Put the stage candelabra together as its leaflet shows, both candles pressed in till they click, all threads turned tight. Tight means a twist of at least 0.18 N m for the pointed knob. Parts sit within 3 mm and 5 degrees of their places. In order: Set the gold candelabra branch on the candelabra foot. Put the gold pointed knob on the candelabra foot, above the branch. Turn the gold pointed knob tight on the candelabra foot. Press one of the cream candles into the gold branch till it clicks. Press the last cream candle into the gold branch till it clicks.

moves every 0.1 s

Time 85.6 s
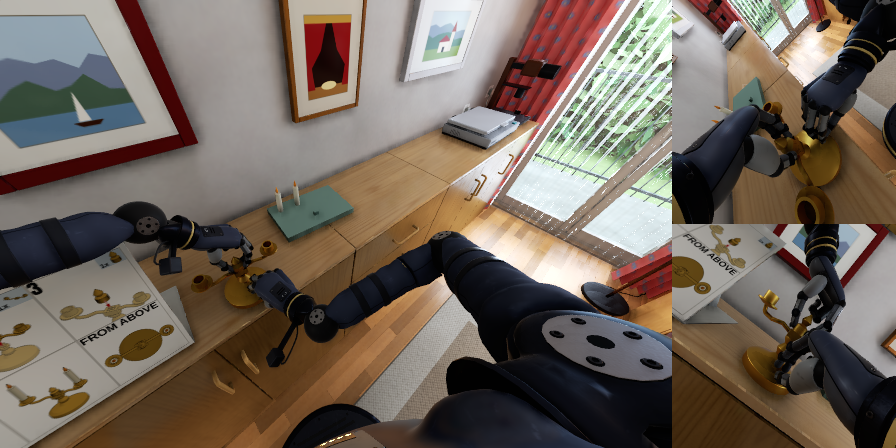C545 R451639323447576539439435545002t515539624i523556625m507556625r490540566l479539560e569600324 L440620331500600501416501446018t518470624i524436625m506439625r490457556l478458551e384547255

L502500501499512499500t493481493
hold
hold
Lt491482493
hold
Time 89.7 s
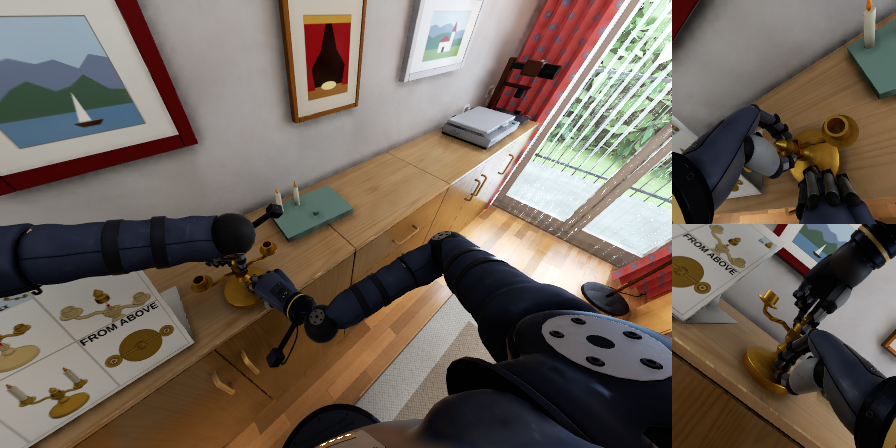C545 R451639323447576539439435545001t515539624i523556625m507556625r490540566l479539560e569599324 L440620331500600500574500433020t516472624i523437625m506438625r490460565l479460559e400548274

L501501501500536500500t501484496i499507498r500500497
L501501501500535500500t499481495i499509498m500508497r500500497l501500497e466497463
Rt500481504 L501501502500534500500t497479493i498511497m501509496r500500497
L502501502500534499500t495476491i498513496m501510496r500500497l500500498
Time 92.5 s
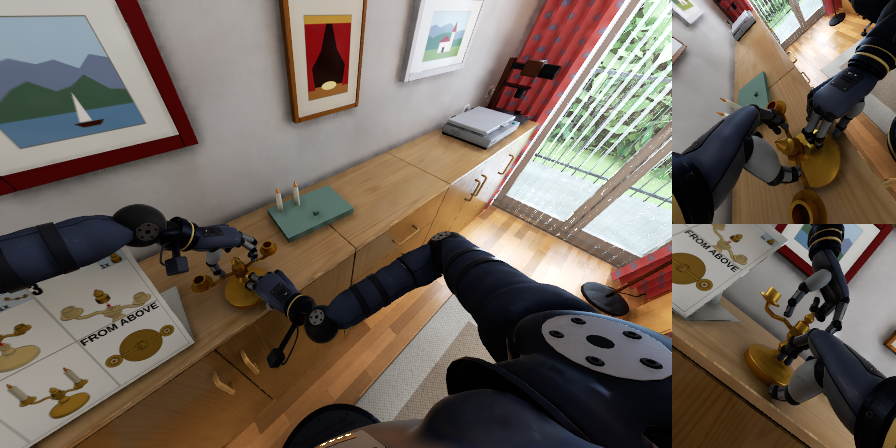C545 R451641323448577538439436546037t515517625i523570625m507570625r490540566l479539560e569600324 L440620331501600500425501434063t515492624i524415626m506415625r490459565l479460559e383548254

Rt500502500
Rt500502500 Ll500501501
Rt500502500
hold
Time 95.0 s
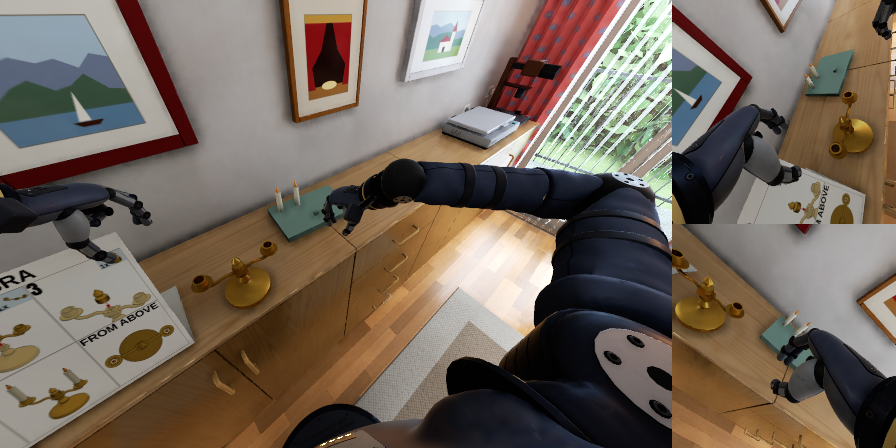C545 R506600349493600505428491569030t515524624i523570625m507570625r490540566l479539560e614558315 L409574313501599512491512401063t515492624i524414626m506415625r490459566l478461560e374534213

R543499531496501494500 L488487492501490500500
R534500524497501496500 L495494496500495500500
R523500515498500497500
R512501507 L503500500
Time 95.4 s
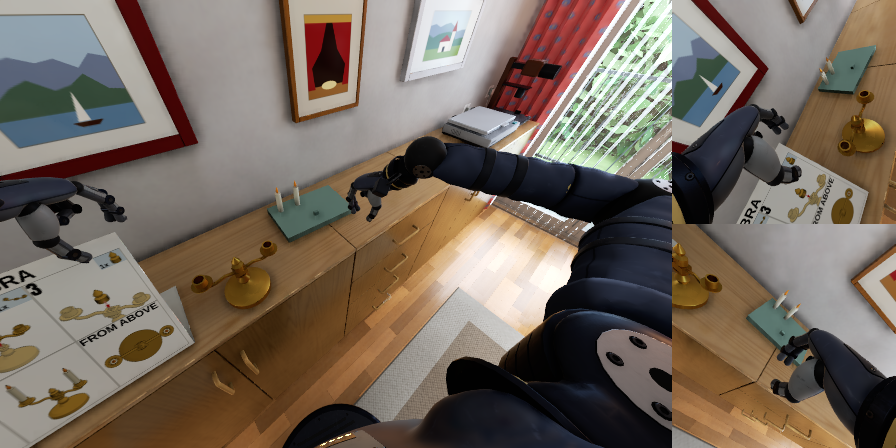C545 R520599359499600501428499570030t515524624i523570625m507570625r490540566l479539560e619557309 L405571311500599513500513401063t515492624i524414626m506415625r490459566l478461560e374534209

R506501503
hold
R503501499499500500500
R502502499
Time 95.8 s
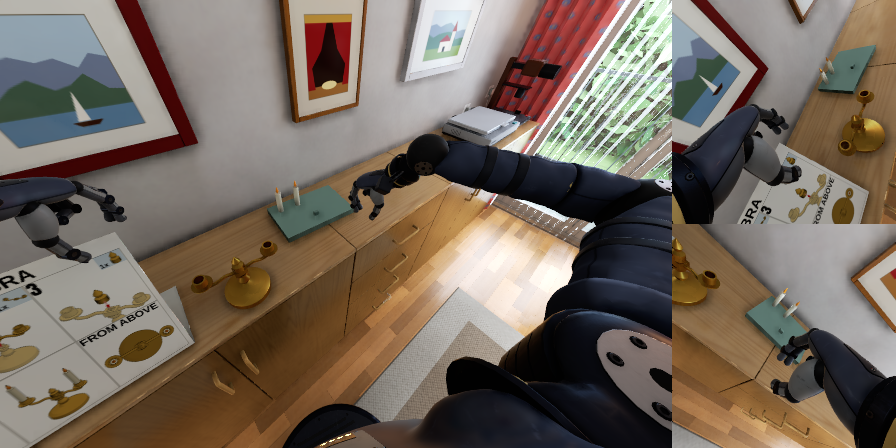C545 R521599360500600500428500570030t515524624i523570625m507570625r490540566l479539560e619557309 L405570311500599512500512401063t515492624i524414626m506415625r490460566l478461560e374534209

R502502500
hold
hold
R503502500 L505501499
hold
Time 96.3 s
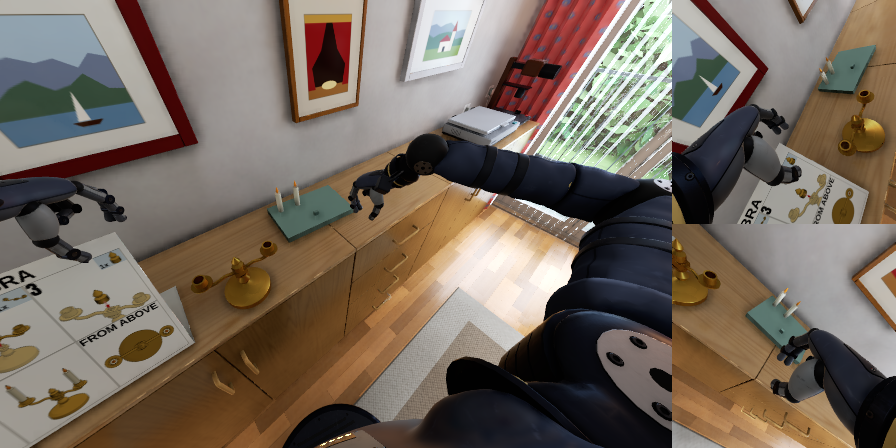C545 R521600360500600500428500570030t515524624i523570625m507570625r490540566l479539560e619557309 L405571311500599512500512401063t515492624i524414626m506415625r490459566l478461560e374534209

L505500499
hold
hold
hold
B503500496
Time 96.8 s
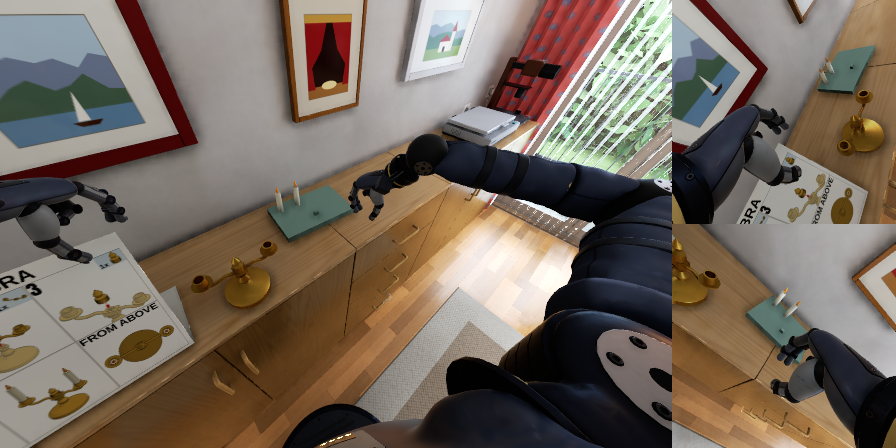C545 R521600360500600500428500570030t515524624i523570625m507570625r490540566l479539560e619557309 L405570311500599512500512401063t515492624i524414626m506415625r490459566l478461560e374534209

B513500483
B525499464
R503504505 L503503506 B536498446
L504504509 B543497435
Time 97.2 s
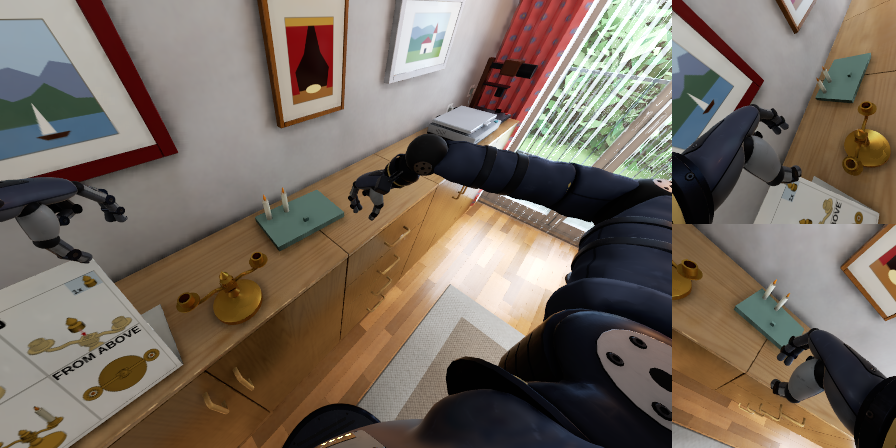C545 R521599360500600500428500570030t515524624i523570625m507570625r490540566l479539560e619557311 L405570311500599513500513401063t515492624i524414626m506415625r490459566l478461560e374534211

B546497433
R505502501 B545497435
B539497444
B528498458
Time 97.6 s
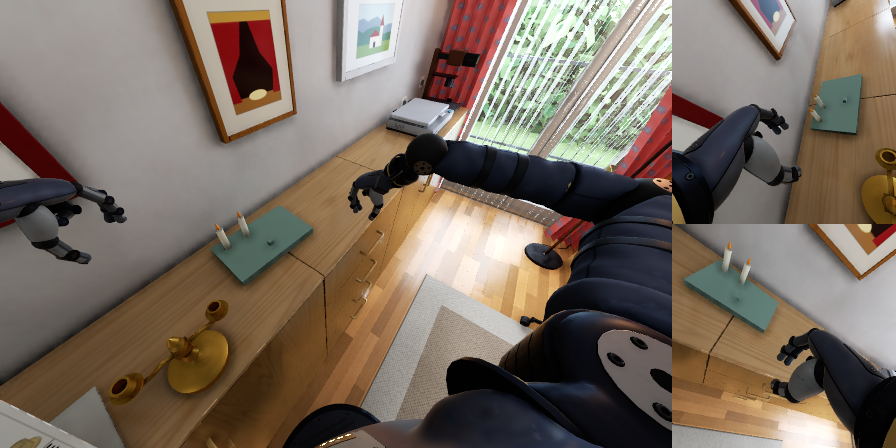C546 R518601358500600499429501570030t515524624i523570625m507570625r490540566l479539560e613556306 L403570309500599511500511401063t515492624i524414626m506415625r490459566l478461560e368534204

B516499477
R485493487 L484501485
R486495488 L485502486
hold
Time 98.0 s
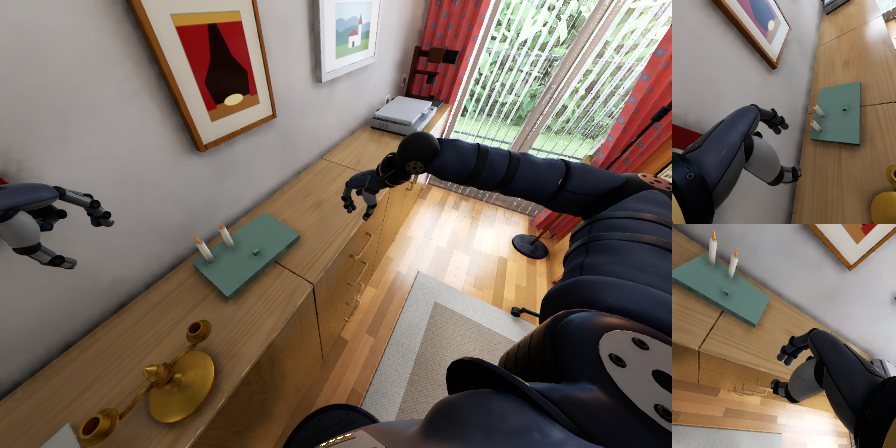C546 R515599357500600500428501569030t515524624i523570625m507570625r490540566l479539560e611556311 L399570308501599512500512401063t515492624i524414626m506415625r490459566l478461560e368537203

hold
hold
hold
hold
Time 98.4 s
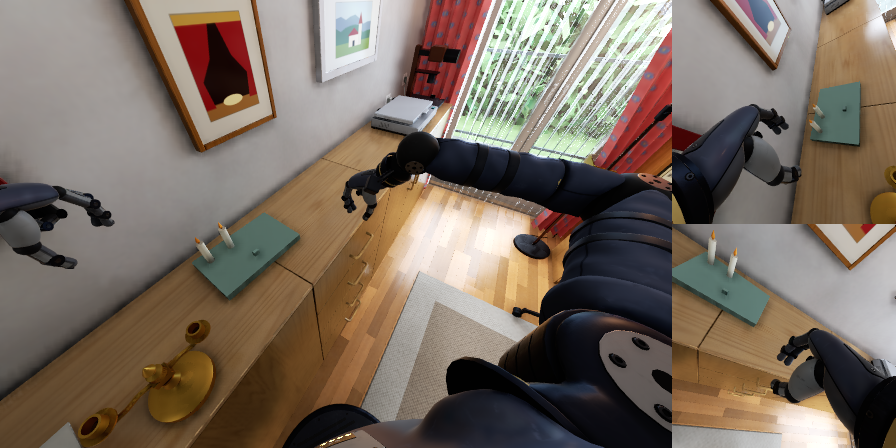C546 R514600357500600499428500570030t515524624i523570625m507570625r490540566l479539560e608556308 L399570308500599512500512401063t515492624i524414626m506415625r490459566l478461560e365537201

hold
hold
hold
Rt500491500i500508500m500509500 L507504508499497500500
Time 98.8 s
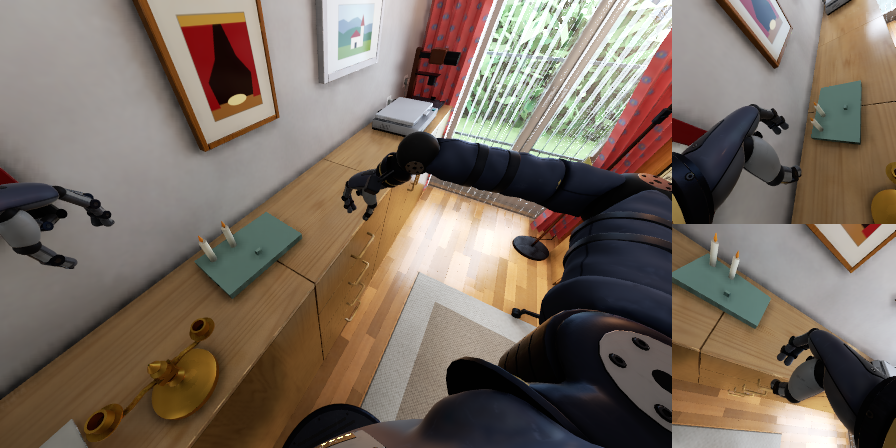C546 R515599357500600500428500570030t515524624i523570625m507570625r490540566l479539560e610556310 L399570308500599512500512401063t515492624i524414626m506415625r490459566l478461560e367537202

Rt500484500i500516500m500516500 L508509516499493500500
Ri500514500 L509516527499489500500
L511521536498485499500
L515524542497482499500
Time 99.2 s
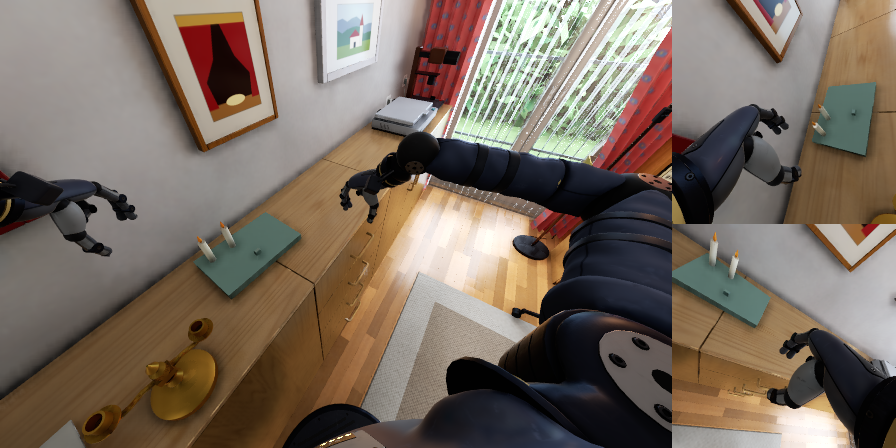C546 R515599357500600500428500570061t515509625i523585625m507585625r490540566l479539560e610556310 L403576319500600510516510402063t515492624i524414626m506415625r490459566l478461560e369531216

L517524545498481499500e520485570
L517524545498481500500e525490570
L516524544498482500500e530497569
L515525543498482499500
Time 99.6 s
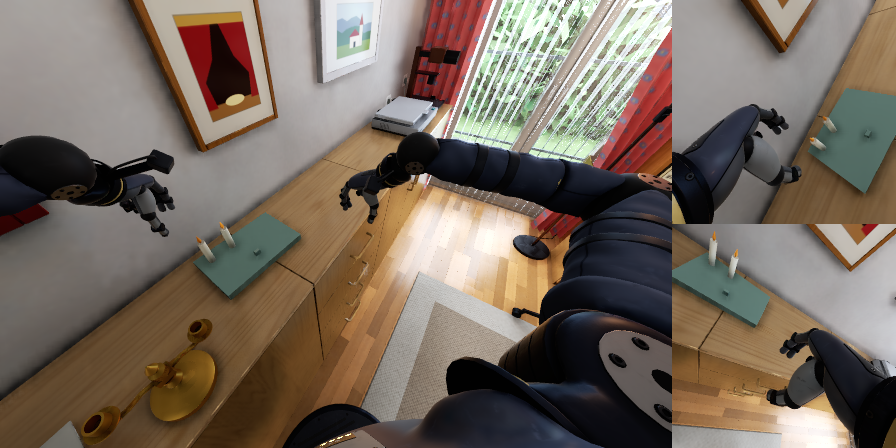C546 R514599357500600500428500570062t515508625i523585625m507585625r490540566l479539560e609556310 L409586338499600505542505409063t515492624i524414626m506415625r490459566l478461560e377526242

L515524543498481499500
L515525543498481499500
L515527541498482500500
L513532532499486500500e539525547
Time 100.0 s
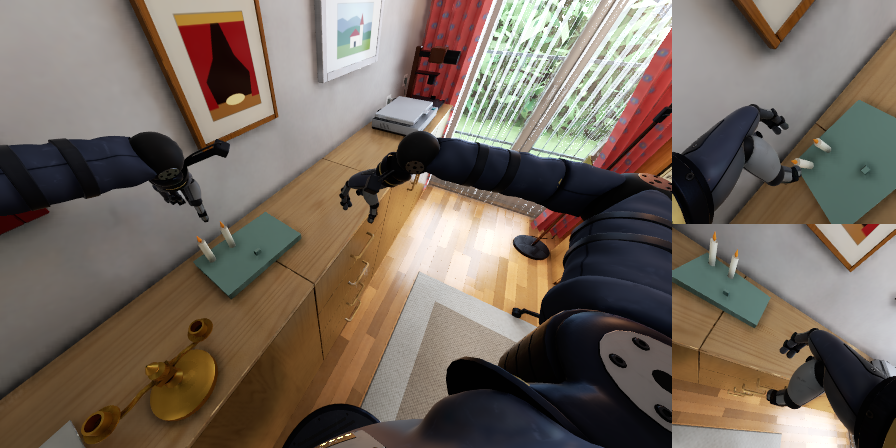C546 R515599357500600500428500570062t515508625i523585625m507585625r490540566l479539560e609556310 L415597357499600501565501424063t515492624i524414626m506415625r490459566l478461560e393531265

L509536522500490500500e531528535
L504532510e520525523
L501523501500498500500
L499512498
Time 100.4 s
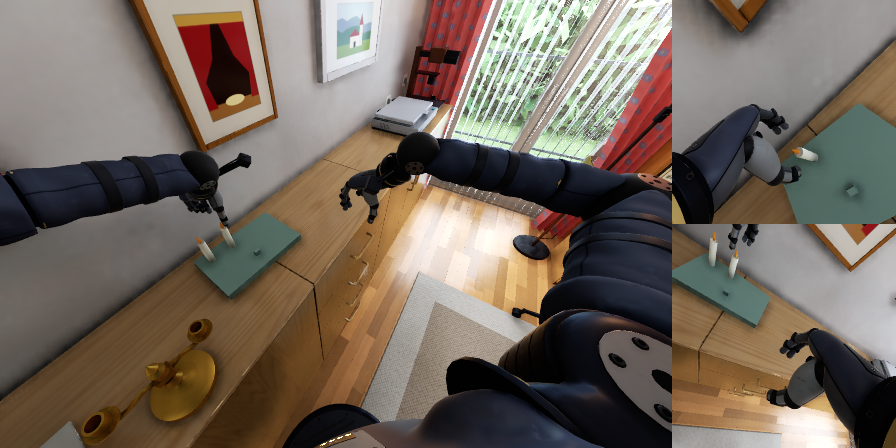C546 R515599357500600500428500570062t515508625i523585625m507585625r490540566l479539560e610556309 L417610364499600500572500430063t515492624i524414626m506415625r490459566l478461560e400538274

hold
hold
hold
hold
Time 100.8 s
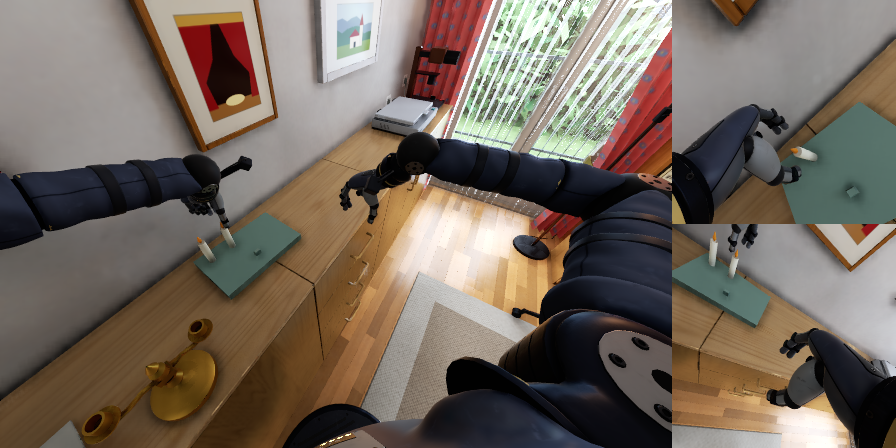C546 R514599357500600499428500570062t515508625i523585625m507585625r490540566l479539560e609556310 L417611364499600500572500430063t515492624i524414626m506415625r490459566l478461560e400539274

R500500498 L500500497
R499500497 L499500496
R499499496 L498500496
hold
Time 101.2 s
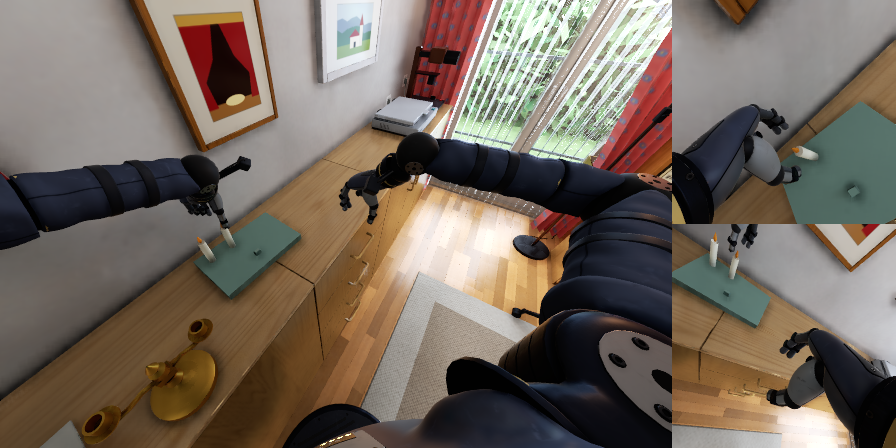C546 R514599357500600499428500570062t515508625i523585625m507585625r490540566l479539560e609556310 L417611363499600500572500430063t515492624i524414626m506415625r490459566l478461560e399538273

hold
hold
L501507498t500490500i500508499m500508500
L501515498t500487500i500511499m500512500
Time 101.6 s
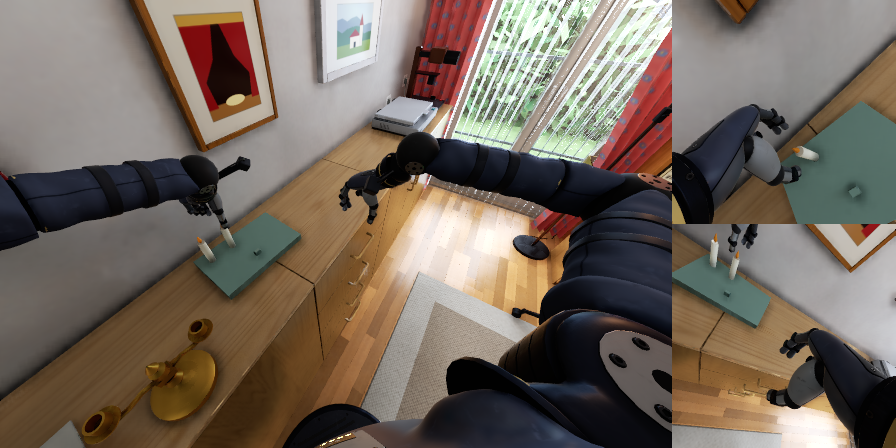C546 R514599356500600500428500570062t515508625i523585625m507585625r490540566l479539560e609556310 L416612363499600500572500430059t516490624i524416625m506416625r490459566l478461560e399539274

R500501499 L501526498t499488500i500512500m500512500
L500531498501500499500t500490500i500512500m500512500
L500532497t500491500i500511500m500512500e508524510
L500527497t500491500i500512500m500512500e509518508
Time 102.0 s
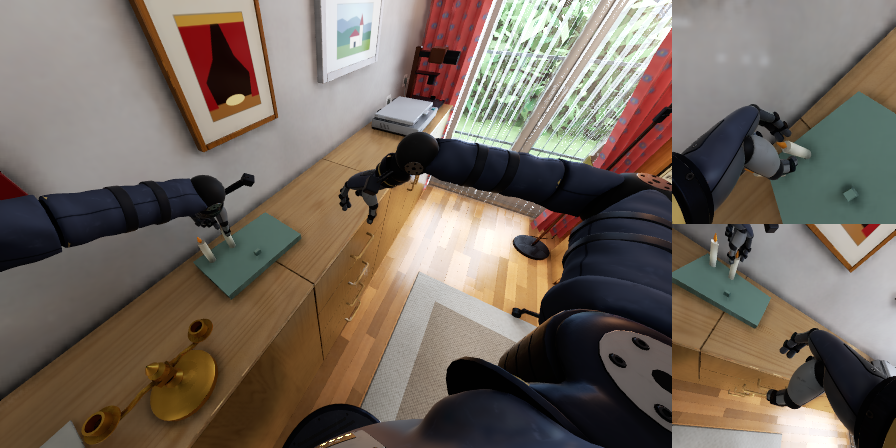C546 R514599357500600499428500570062t515508625i523585625m507585625r490540566l479539560e609556310 L416624363501600500572500430028t515476624i524432625m506433625r490459566l478461560e400545275

L501518498t500491500i500507500m500505500e509517508
L501511498t500492500i500504500m500504500e508514507
L501506498t500497500i500503500e507512506
Lt501494498i499505499m500505498r500500499l501500499
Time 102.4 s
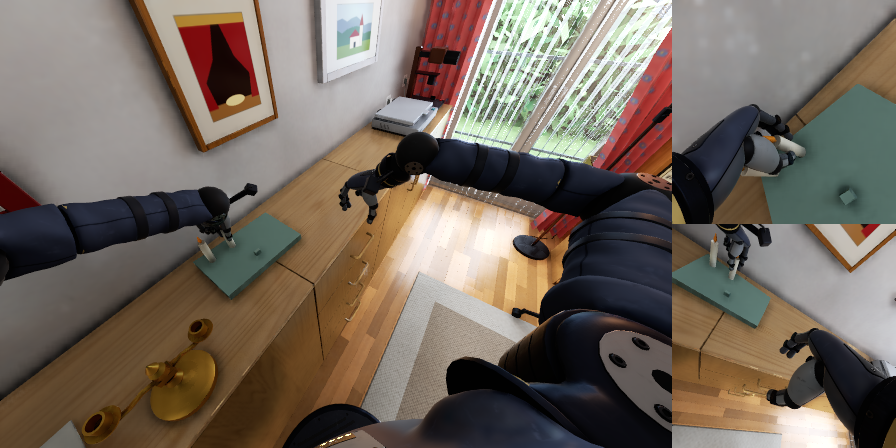C546 R514599357500600500428500570062t515508625i523585625m507585625r490540566l479539560e609556310 L416629364500600501572500430015t515468625i524439625m506439626r490459566l478461560e400548276

Lt502484494i498510497m499509496r500500497l501500497
Lt503477490i497511495m499511494
Lt502480492i498510496m500509496r500500497l501500497
Lt502480493i498512496m500510496r500500497l501499497
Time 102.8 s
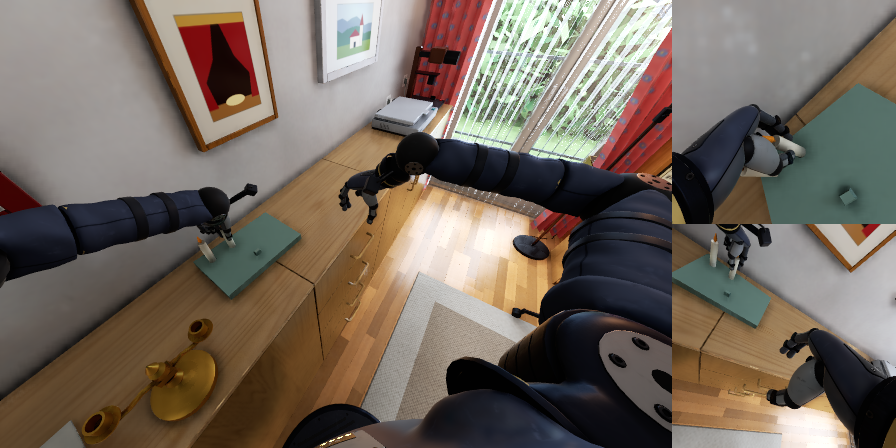C546 R514599357500600499428500570062t515508625i523585625m507585625r490540566l479539560e609556310 L416630363500600500572500430011t516467623i523440625m506441624r490460563l479461557e400548276

Lt502479493m500511496
Lr500500497l500500498
Lt501480493i498511496m499510496l500500498
Lt501482494i498510497m499508497r500499497l500500498
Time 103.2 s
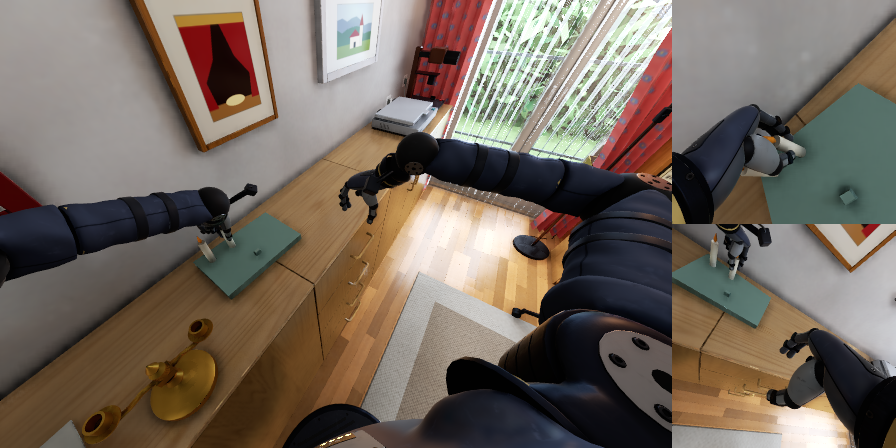C546 R514599357500600500428500570062t515508625i523585625m507585625r490540566l479539560e609556310 L416629363500600501572500430011t515467624i524441625m506442625r490460559l479460553e400548276

R499500499 L501500498t501486496i498508498m500506498l500499498
R493500498500501500500 L501494497t501487496r500499498
R484500497500502500500 L500485498t501488496i498507497r500499498l500499499
R470500496500503500500 L500471498t500489497i499506498m500505498l500499499
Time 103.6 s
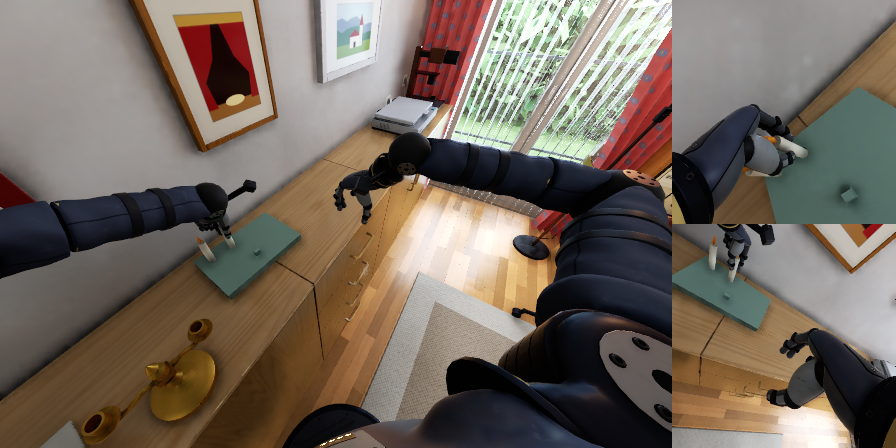C546 R509599356500600499430501571062t515508625i523585625m507585625r490540566l479539560e607556312 L416625363500600501572500430012t515468624i524441625m506441625r490458557l478459551e400547275

R458500495500504500500 L499460496t500490497i499505498r500499499e502484499
R451501494500505500500 L496454489500502500500r499499499l500499500e495478492
R449501495501506500500 L492454480500505501500t500491497m500504498e487477484
R448500495501506500500 L488460470501508501500t500492498i499504499
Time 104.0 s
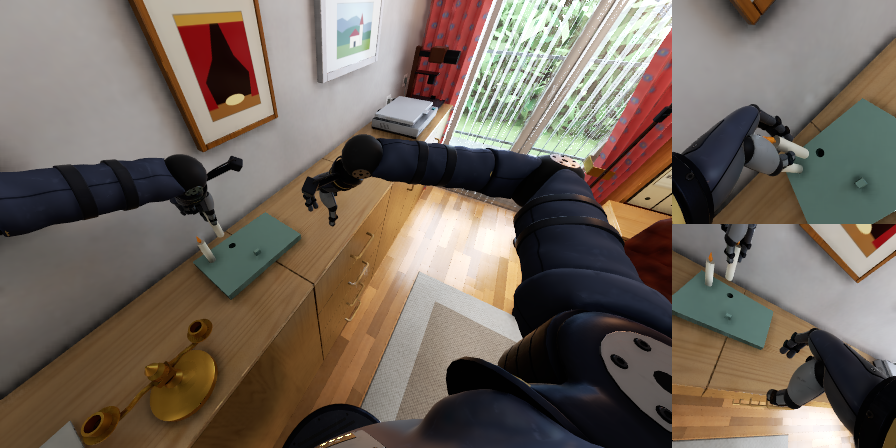C546 R488599355500600499435500576062t515508625i523585625m507585625r490540566l479539560e589557324 L414606358499600501568501427013t515469624i524441625m506441625r489458556l478458551e395535269

R449500494501505500500 L484466462502510501500t501490497i499505498r500499500
R449501494500505500500e442500519 L482468459502511501500t501487497i499506498m500505498
R449501494500506500500e439497515 L482468458501511501500t501486496i499507498m500506498
R450500494501506500500 L483469459501511500500t501485496
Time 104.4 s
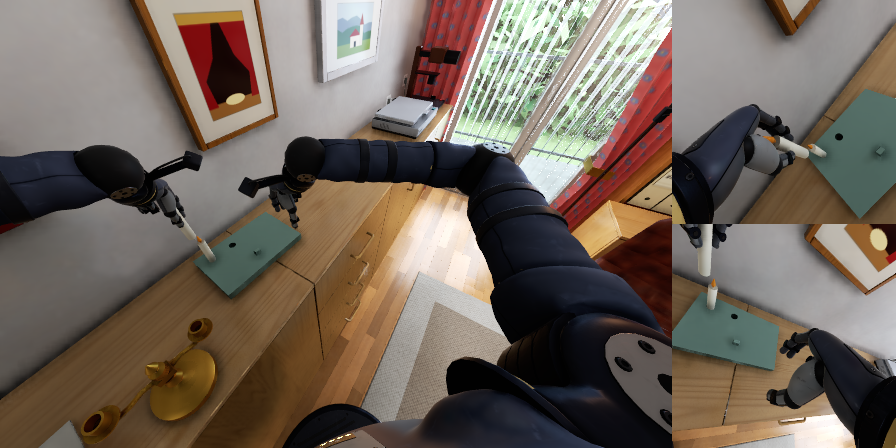C546 R466599354501600499442501581062t515508625i523585625m507585625r490540566l479539560e566555333 L407591342498600505555505417012t515468624i524441626m507441625r490457556l478458551e381527250

R450500495501505500500 L483469459501512500500t501487496m499507497e478495456
R450500495501505501500 L483469459501512501500t501488496m499506497e481496456
R450501494500506501500 L483469458501511501500t501490497i498506498e484501456
R450502494500506500500 L483469458501511501500m500505498e487506456
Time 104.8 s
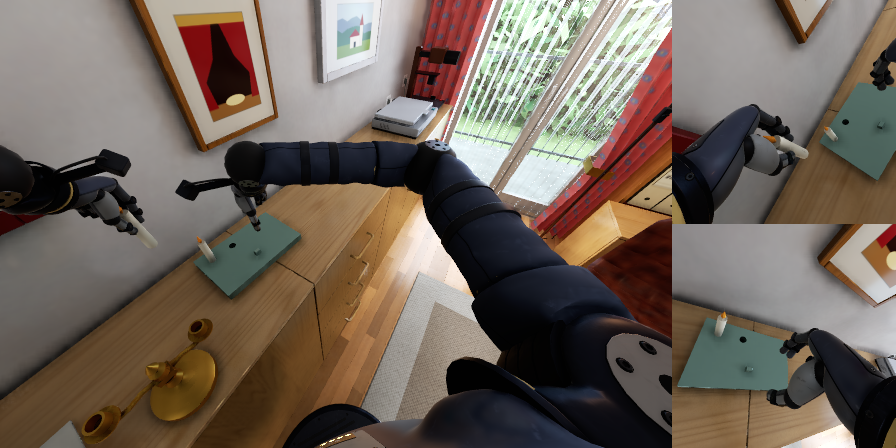C546 R444599352500600499449501586062t515508625i523585625m507585625r490540566l479539560e542555334 L399578325498600507541507409012t515468624i524441626m506441625r490457556l478458551e372526227

R450501495501505500500 L483468459501511501500t501490497e489509457
R450500495501505501500 L483468460502511501500e492511460
R450500495501506501500 L483469460502511501500e495512463
R451502495501506500500 L483469460501511500500
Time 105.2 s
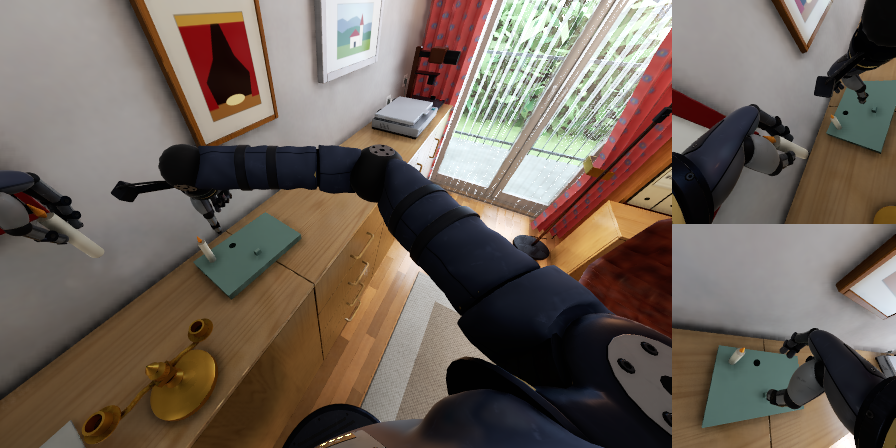C546 R422599351501600499456501590062t515508625i523585625m507585625r490540566l479539560e519554328 L391565308498599511525511404012t515468624i524441626m506441625r490457556l478458551e368532205

R453505495501505500500 L484471462501510500500
R462515496500504501500 L488478470501508501500
R474526496500503501500 L493486480500505501500
R489527499 L498493491
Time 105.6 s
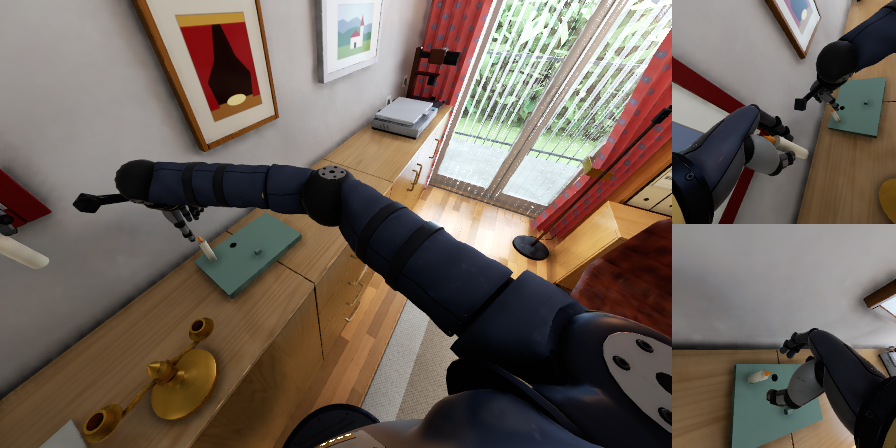C546 R407607349501600499461501592062t515508625i523585625m507586625r490540566l479539560e500557317 L387556298498599513515513402012t515468624i524441626m506441625r490457556l478458551e368539193

R499521500 L502498498499501500500
R504511500 L503499500
hold
hold
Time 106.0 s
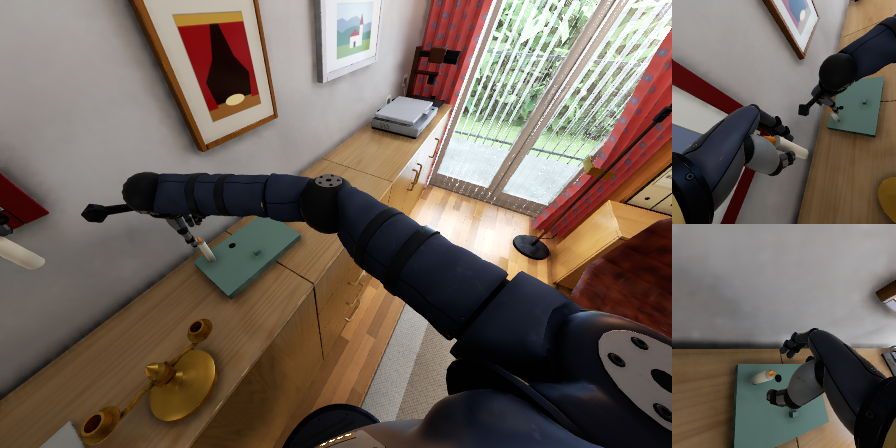C546 R406611350500600499461501592062t515508625i523585625m507586625r490540566l479539560e498560315 L386556297498599512514512402012t515468624i524441626m506441625r490457556l478458551e367539192

hold
R502501498
hold
hold
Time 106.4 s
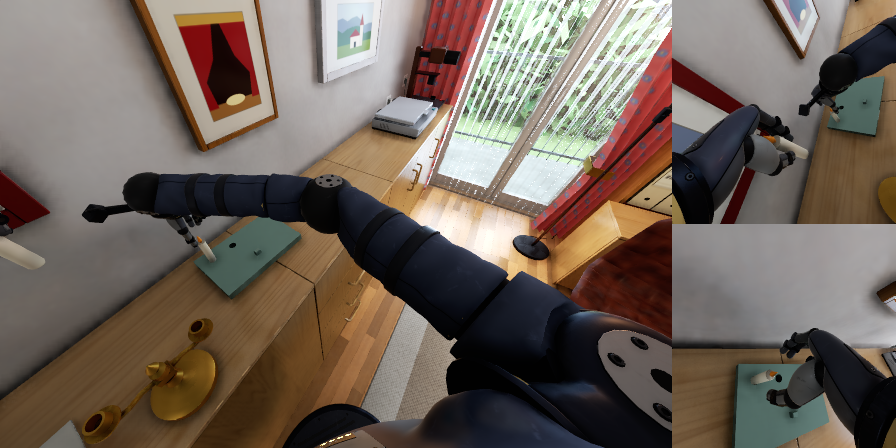C546 R406611350500600500461501592062t515508625i523585625m507586625r490540566l479539560e499560315 L386556297498599512514512402012t515468624i524441626m506441625r490457556l478458551e368539192

hold
L502500498
R503499498
L502500499
hold
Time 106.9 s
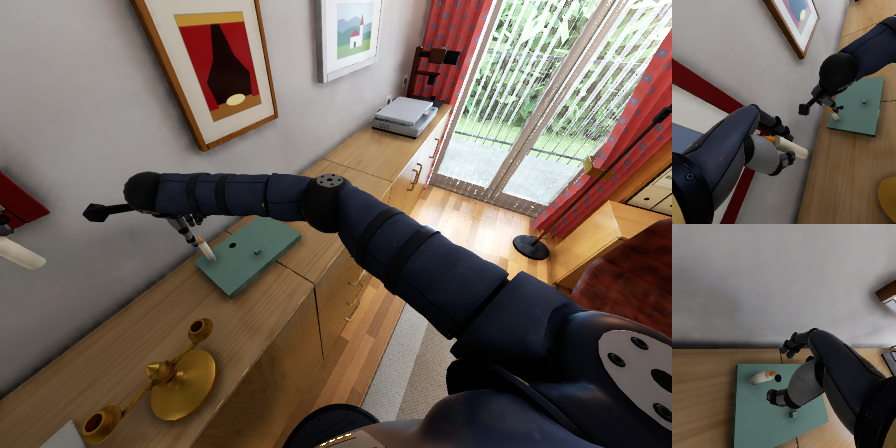C546 R407611350500600500461501592062t515508625i523585625m507586625r490540566l479539560e499560316 L387556297498599512514512402012t515468624i524441626m506441625r490457556l478458551e368539193

R502501498
hold
R502504498t500510500i500491500m500492500
R502510498t500514500i500488500m500488500
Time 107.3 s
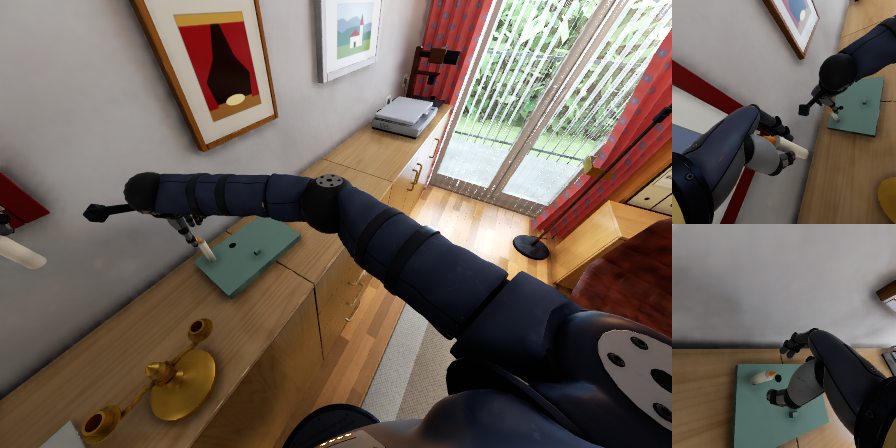C546 R406611350500600500461501592058t515510625i523583625m507584625r490540566l479539560e499560316 L387556298498599512514512402012t515468624i524441626m506441625r490457556l478458551e368539193

R502520498t500513500i500488500m500488500
R503529498t500511500i500488500m500488500
R503532498501500501500t500510500i500488500m500488500
R503529498t500510500i500488500m500488500e492514492
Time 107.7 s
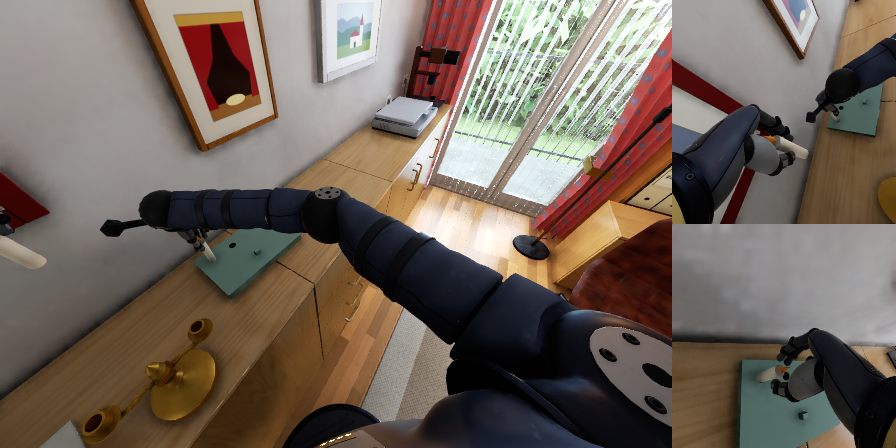C546 R406622350500600500461500592026t515526625i524567626m507567625r490540566l479539560e499566315 L387556298498599512514512402012t515468624i524441626m506441625r490457556l478458551e368539193

R503523499t500506500i500494500m500495500
R502515498t500504500i500496500m500495500 L501500498
R503509498t500505498i500497499m499497499l500500499
Rt501517494i499492497m499492497r500501498l500500497
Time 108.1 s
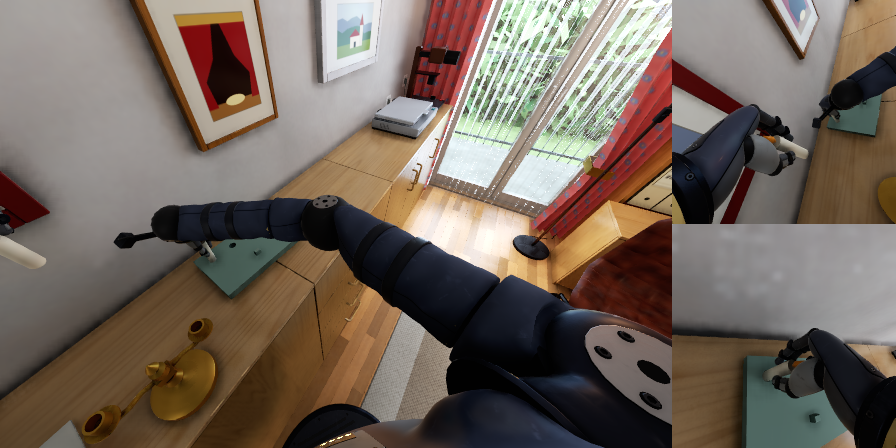C546 R406629350499600500461499592014t515531625i524560626m506560625r490540566l479539560e498569314 L387556298498599512514512402012t515468624i524441626m506441625r490457556l478458551e368539193

R503501498t502524491i498488496m499490495r500500497l501500497
Rt502520493i498490497m500491496
Ri498489496r500500497l501501497
Rt502518494i498490497r500500497
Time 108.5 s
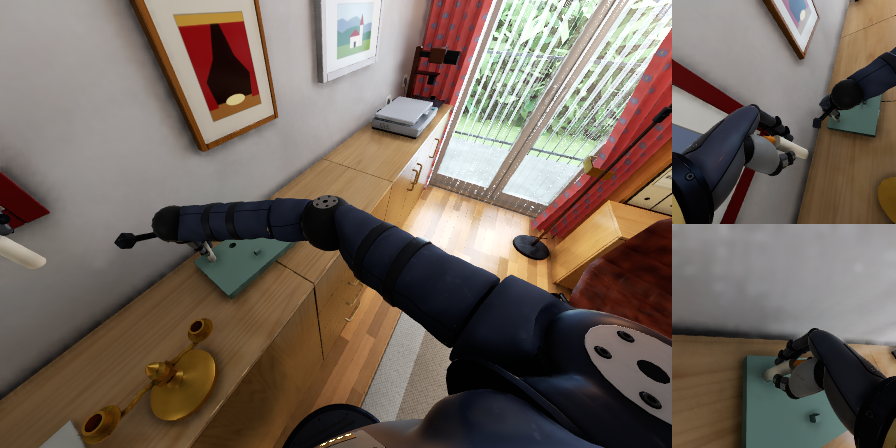C546 R407629350499600500461499592011t515533624i524559625m506560625r490540562l479540556e498569314 L387556298498599512514512402012t515468624i524441626m506441625r490457556l478458551e367539193

Rt502517495i498491497m499492497l500500498
Rt502516495m499493497r500500497l500500498
Rt502515495i498492497l500500498
R502497498t502513496i499493498m500494498r500501497l500501498
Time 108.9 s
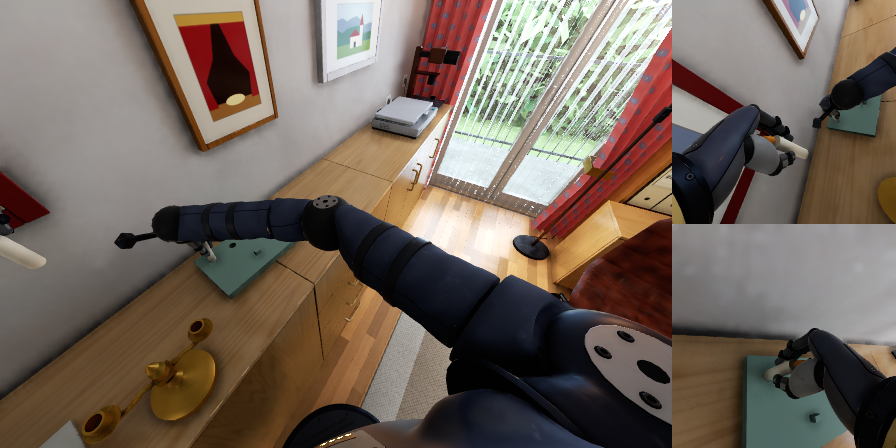C546 R407629350500600500461500592012t515533624i524560625m506560625r491540559l479540553e498569314 L387556298498599512514512402012t515468624i524441626m506441625r490457556l478458551e367539193

R502490498t502512496m500495498l500501498
R502477498r499501498
R502464498t501511497r499501499l500501499
R509458499500498500500
